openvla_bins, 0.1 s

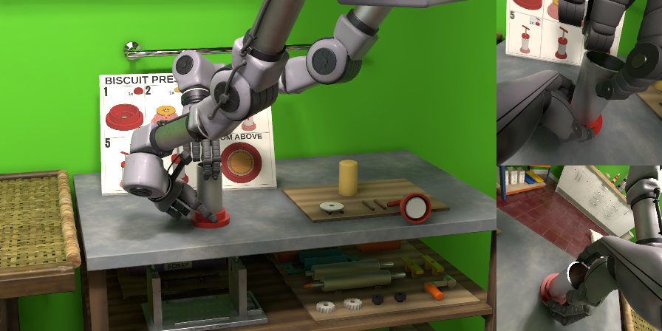R -83 8 1747, 1 96 27, 19 26 -95, 50, tips 14 13 125, 23 79 126, 5 77 126, -11 40 66, -27 38 59. L -88 101 1774, 71 59 37, 30 22 -93, 61, tips 15 -8 124, 24 -81 125, 5 -87 125, -12 -43 55, -28 -40 51. Base. Camera 1349, -1 -96 -27

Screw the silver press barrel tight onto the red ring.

128 128 128 129 168 139 87 128 134 127 128 126 128 128 126 128 128 128 127 128 128 127 128 128 128 128 128 128 123 128 128 128 128 128 128 128 128 128 128 128 128 128 128 128 128 128 128
